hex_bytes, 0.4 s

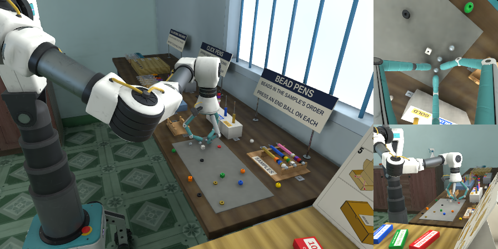R 71 523 833, 0 100 0, -41 0 91, 25, tips 0 -19 168, 16 9 168, -18 10 167. Base. Camera 506, 0 46 89, 100 0 0

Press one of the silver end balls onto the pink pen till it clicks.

80480B807800800800F1980085A8007AC7CF8008427DF7FF800800800
